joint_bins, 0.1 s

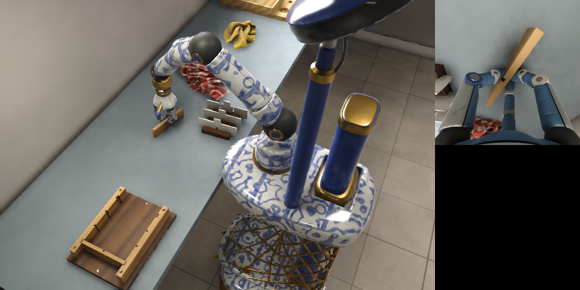R joints -9 42 -19 99 19 43 -4, 538 -43 40, -1 0 -100, 96 -27 -1, 6, tips 0 -13 146, 6 8 143, -4 8 143. Torso joints 582. Base. Camera -184 900 1232, 30 -58 -76, -89 -46 -1

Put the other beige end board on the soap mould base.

127 124 127 128 127 131 129 39 128 128 128 128 128 128 128 128 128 128 128 128 128
